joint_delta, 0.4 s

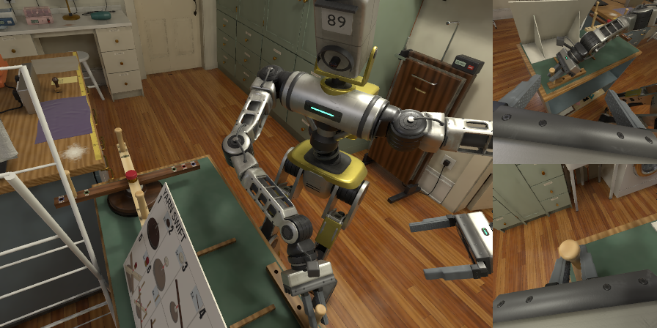R joints 70 -12 -91 59 -126 36 24, 510 256 84, 40 64 -66, 85 -53 0, 17. L joints 60 110 -64 109 -22 63 -85, 352 365 285, 41 -77 -49, -90 -43 -7, 110. Torso joints 407. Base. Camera 873 288 783, -63 -45 -63, -62 79 5

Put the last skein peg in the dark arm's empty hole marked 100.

R531514519538515535507483 B500500500
